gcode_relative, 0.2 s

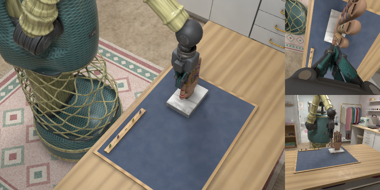R 689 -168 192, 0 -2 -100, 98 -17 0, 1. Camera 912 -982 1168, -26 56 -79, 90 43 1

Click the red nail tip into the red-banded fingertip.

G91 G1 X-0.2 Y0.4 Z-7.1 A0.0 B0.0 C0.0 S0.1
